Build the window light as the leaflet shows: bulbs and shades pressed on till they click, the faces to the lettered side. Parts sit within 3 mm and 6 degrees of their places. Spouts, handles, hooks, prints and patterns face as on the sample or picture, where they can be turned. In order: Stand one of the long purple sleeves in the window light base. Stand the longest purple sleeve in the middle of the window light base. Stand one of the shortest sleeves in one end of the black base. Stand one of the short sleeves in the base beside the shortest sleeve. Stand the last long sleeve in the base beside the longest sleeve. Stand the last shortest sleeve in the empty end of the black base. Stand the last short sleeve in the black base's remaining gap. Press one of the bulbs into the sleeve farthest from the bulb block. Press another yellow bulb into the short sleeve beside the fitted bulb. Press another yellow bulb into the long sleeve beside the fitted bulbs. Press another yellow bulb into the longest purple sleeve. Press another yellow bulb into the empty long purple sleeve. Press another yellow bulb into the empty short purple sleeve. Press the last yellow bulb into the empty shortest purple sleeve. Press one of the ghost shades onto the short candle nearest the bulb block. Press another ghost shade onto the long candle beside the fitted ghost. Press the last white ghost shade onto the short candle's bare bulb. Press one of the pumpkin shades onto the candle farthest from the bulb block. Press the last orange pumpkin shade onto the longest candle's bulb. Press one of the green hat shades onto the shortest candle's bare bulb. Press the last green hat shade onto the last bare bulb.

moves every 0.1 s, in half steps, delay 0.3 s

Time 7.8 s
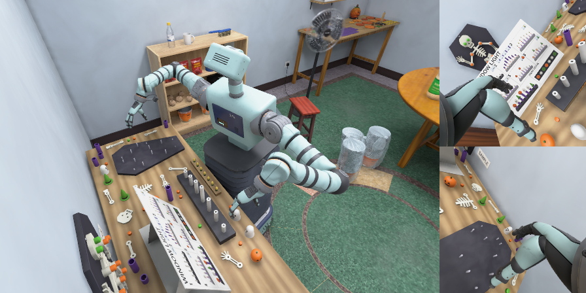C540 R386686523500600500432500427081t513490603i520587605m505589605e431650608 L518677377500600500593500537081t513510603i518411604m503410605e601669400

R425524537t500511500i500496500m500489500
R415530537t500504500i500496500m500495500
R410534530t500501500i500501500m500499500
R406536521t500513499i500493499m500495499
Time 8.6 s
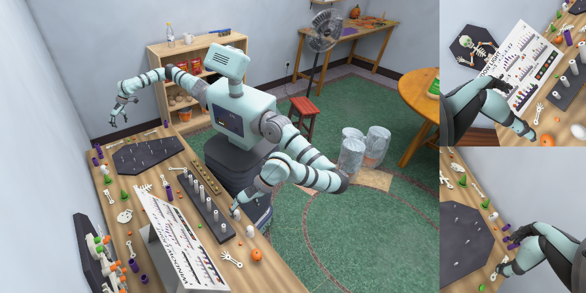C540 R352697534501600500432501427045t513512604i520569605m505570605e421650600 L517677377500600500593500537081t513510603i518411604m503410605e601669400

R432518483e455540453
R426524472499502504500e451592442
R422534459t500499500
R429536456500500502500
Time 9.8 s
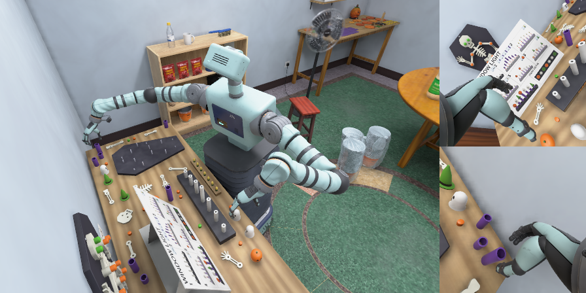C540 R318716521500600500432500427050t513508604i520571605m505571605e400669567 L518677377500600500593500538081t513510603i518411604m503410605e601669400

hold
R505492503
hold
hold
hold
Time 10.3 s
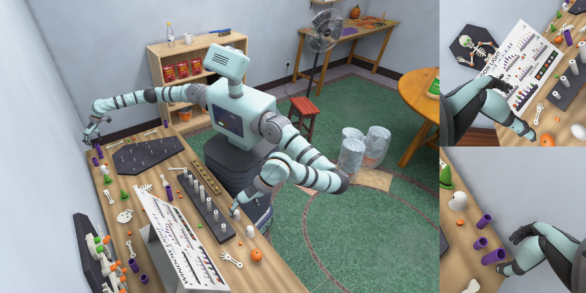C540 R318716521500600500432500427050t513508604i520571605m505571605e400669567 L517677377500600500593500537081t513510603i518411604m503410605e601669400

hold
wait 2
R504510499t500506500i500494500m500495500
R504524497502498500500t500512500i500489500m500489500
R504532497t500512500i500488500m500488500
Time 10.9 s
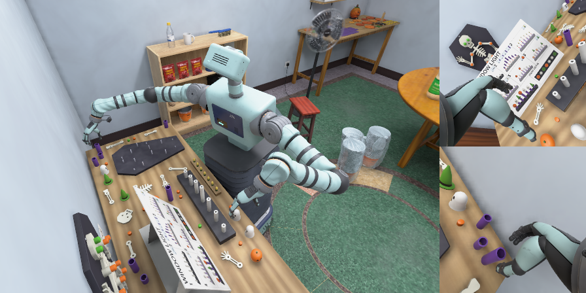C540 R318716522500600500432500427050t513508604i520571605m505571605e400669568 L517677377500600500593500537081t513510603i518411604m503410605e601669400

R504532497500500500500t500508500i500493500
R502524500i500498500m500499500
R502512502t500499500i500499500m500499500
Rt500499500
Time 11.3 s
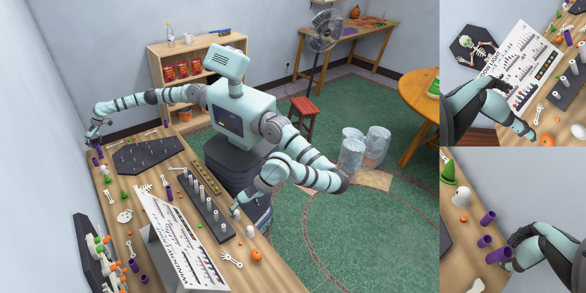C540 R319723521500600500432500427028t513519605i520559605m505560605e400672566 L517677377500600500593500537081t513510603i518411604m503410605e601669400

Rt500507498i500496499m500496499
Rt500502500i500498500m500499500
Rt500503500i500499500
Rt501508498i500496499m500497499
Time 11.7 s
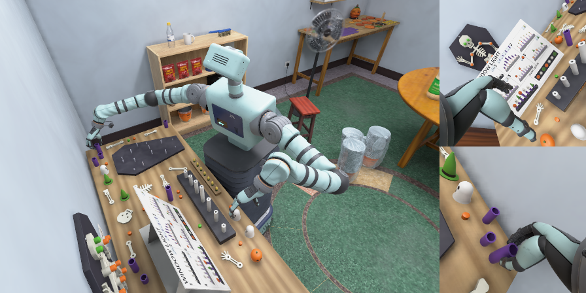C540 R319725521500600500432500427025t513520604i520558605m505558605e400673565 L517677377500600500593500537081t513510603i518411604m503410605e601669400

Rt501512497i499495499m500495499
Rt500506498i500497499m500498499
Rt500506498i499496499m500497499
Rt501507498i499495499
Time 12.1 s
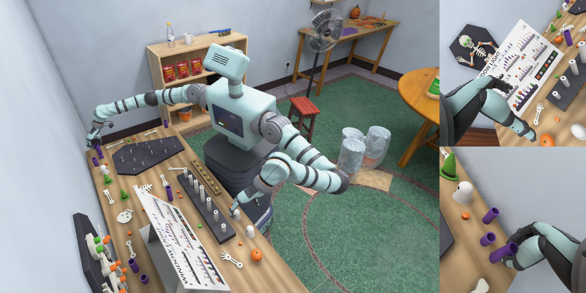C540 R319725521500600500432500427020t513524604i520556605m505557604e400673565 L517677377500600500593500537081t513510603i518411604m503410605e601669400

Rt501509498m500496499
Rt501510498i499494499m500495499
hold
Ri500493498m500494498
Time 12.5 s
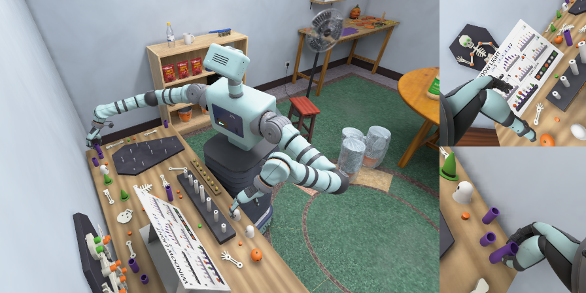C540 R319725521500600500432500427019t513524603i520556605m505556604e400673565 L517677377500600500593500537081t513510603i518411604m503410605e601669400

R502494500
R502480500
R506464499t501509498i499495499m499496499
R521452490498498500500t501508498i499496499m499497499
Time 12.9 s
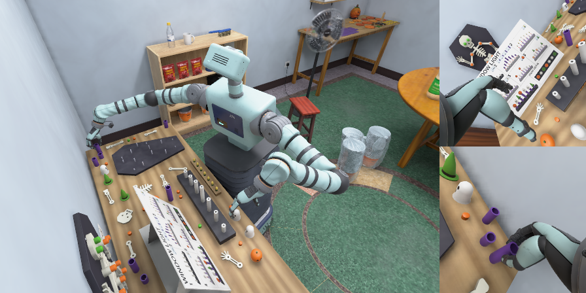C540 R319725521500600500432500427019t513524604i520555605m506556604e400673565 L517677377500600500593500537081t513510603i518411604m503410605e601669400

R539444479
R559450465500498500500m500497499
R575460454
R584470449500496498500t501510498i499494499m500496499
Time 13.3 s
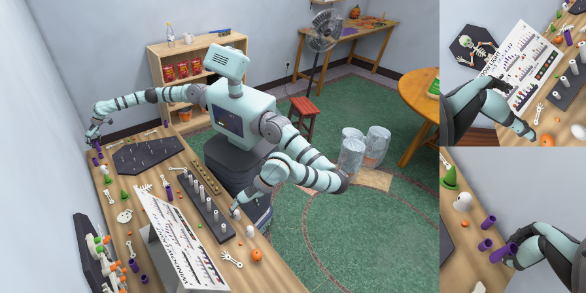C540 R323716518500600500433500426019t513524604i520555605m505556604e401668571 L517677377500600500593500537081t513510603i518411604m503410605e601669400

R588476446
R588480446500496498500
R588482446t501507498i499496499m500497499
R588484446498496498500t501505499i499497499m500498500
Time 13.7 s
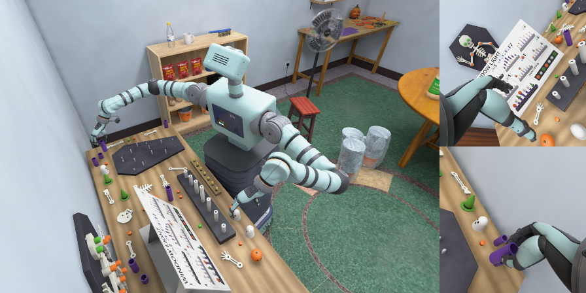C540 R340709507500600500434500425019t513524604i520555605m505556605e404660579 L518677377500600500593500537081t513510603i518411604m503410605e601669400

R586484444t501503499
R586482444500496500500i500498500m501499500
R585482442t500502500
R585484442500496498500
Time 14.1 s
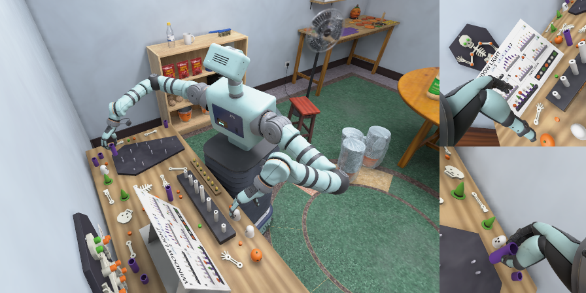C540 R359706495500600500436500423020t513524604i520556605m505556605e405655580 L518677377500600500593500537081t513510603i518411604m503410605e601669400

R585482442t500502500m500500499
R583482443498496498500t500502499i500499499
R583482443
R583484443500498500500
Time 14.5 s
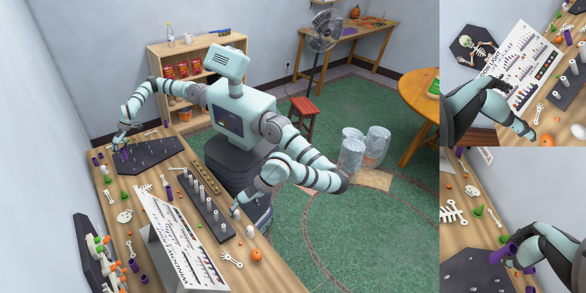C540 R377703482500600501437500422021t513522605i520555606m506556605e402658574 L518677377500600500593500537081t513510603i518411604m503410605e601669400

R583484443500496500500t500503499m500499500
R586482444t501508498i499496499m500497499
R589484450500496498500t501514496i499493498m500494498
R589484454t502518494i498490497m499491497
